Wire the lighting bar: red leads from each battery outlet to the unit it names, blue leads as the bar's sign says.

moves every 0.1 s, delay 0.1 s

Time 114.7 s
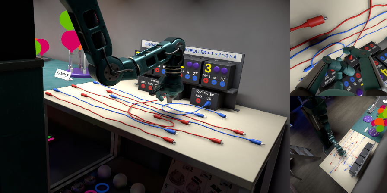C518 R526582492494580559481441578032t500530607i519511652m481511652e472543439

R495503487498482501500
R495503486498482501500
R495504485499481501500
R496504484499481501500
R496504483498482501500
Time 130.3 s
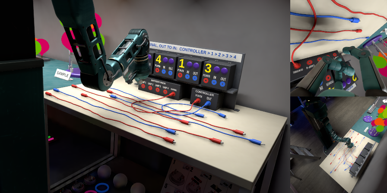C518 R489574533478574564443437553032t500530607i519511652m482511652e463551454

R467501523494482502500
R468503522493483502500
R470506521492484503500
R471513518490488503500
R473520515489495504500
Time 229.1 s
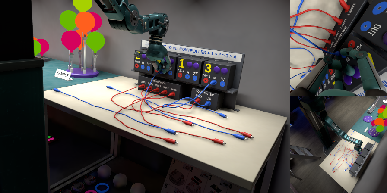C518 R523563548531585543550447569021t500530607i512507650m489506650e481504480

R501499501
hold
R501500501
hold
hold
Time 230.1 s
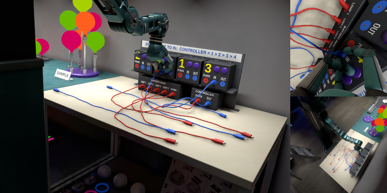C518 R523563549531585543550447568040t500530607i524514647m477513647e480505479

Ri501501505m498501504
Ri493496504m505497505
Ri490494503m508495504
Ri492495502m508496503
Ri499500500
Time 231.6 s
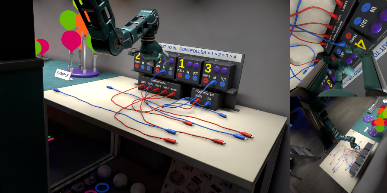C518 R519554537546566559546425548040t500530607i524514652m477513652e468526459

R496500473507517501500
R498501474505517503500
R499502477505517504500
R501503479504517504500
R502504479503517504500
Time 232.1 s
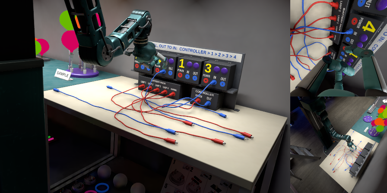C518 R518554523560563549561424523040t500530607i524514652m477513652e462531448

R504504478503518504500
R506505477503518505500
R508505476502517505500
R510506475501517504500
R512507475500518504500
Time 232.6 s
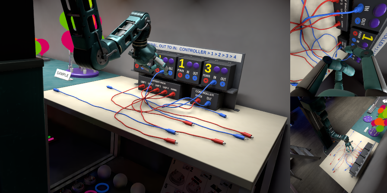C518 R521557510568567531570429498040t500530607i524514652m477513652e460533443

R513509474499518505500
R515509473499517505500
R516509473498517505500
R516509475497517505500
R516508478497517505500
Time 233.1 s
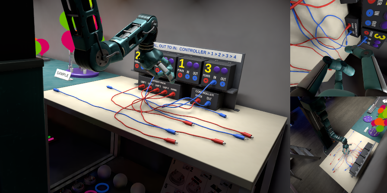C518 R529562495568573507572435476040t500530607i524514652m477513652e462533441

R515508479497517505500
R515508479496517505500
R515508480496517505500
R514508481496517506500
R513510483495517506500
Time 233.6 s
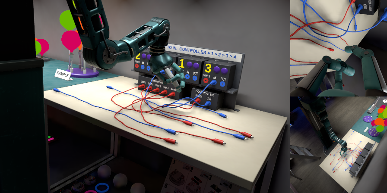C518 R536566483558579482568440458040t500530607i524514652m477513652e469531444

R512513483495516506500
R512519481495512505500
R512526479495508505500
R511530479497504503500
R508530482
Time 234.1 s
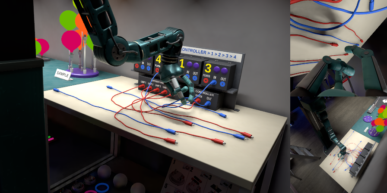C518 R542578472545582464564443449040t500530607i524514652m477513652e475528445

R504526487500500500500
R503518492
R501510496
hold
hold
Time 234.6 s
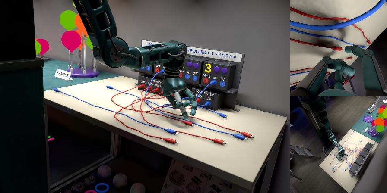C518 R543586468545582464564443449040t500530607i524514652m477513652e474529442

hold
R500508500
R500515500500501500500
R500516501
R500512501
R500507500
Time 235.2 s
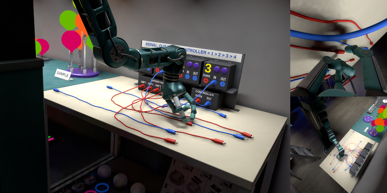C518 R543592468545582464564442449040t500530607i524514652m477513652e475529443

hold
hold
hold
Ri491495500m510494501
Ri480489494m520488493
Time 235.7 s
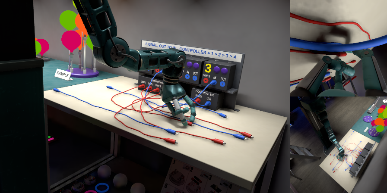C518 R543593468545582464564443449038t500530607i523513653m478513652e475529443

Ri477487489m523487489
Ri478487487m523486484
Ri477487483m522487483
Ri477487483m522487483
hold
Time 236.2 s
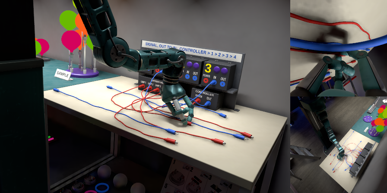C518 R543593468545582464564443449021t500530607i512507650m489506649e475529443

hold
hold
R500484500
R500467501
R498458505501500499500
R496457508502498497500
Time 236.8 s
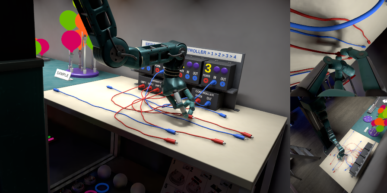C518 R543582469545582465564443448021t500530607i512507650m489506649e474529443

R495466510504492495500
R493477510504487493500
R492482511504485492500
R493483513505484492500
R493484514505484492500
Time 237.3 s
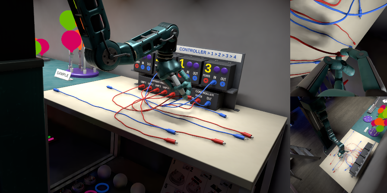C518 R540568475561577483567438458021t500530607i512507650m489506649e467532439

R494486513504484492500
R494488513502483492500
R494489513501483492500
R494490514501483493500
R495491515500483493500
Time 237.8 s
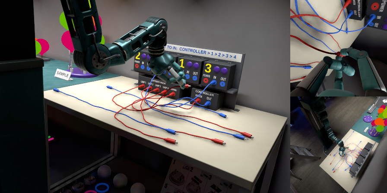C518 R537561483573568507567430477021t500530607i512507650m489506649e461534435

R496492517500483494500
R495494518499483494500
R495494519498483495500
R496495520497482495500
R496495522496482496500
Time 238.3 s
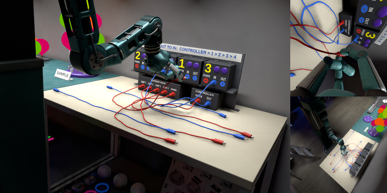C518 R535557494574561530563423500021t500530607i512507650m489506649e460534436

R496497522496482496500
R497498523496483496500
R497498523496483496500
R497498523496482497500
R497499523495482497500
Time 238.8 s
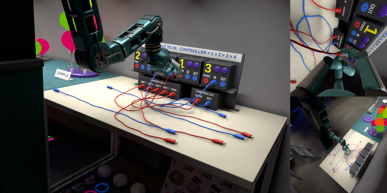C518 R533556507565559548554420526021t500530607i512507650m489506649e463533440

R498499522494483497500
R499500521494483498500
R501502520494483499500
R503503521493484500500
R507508526491488504500
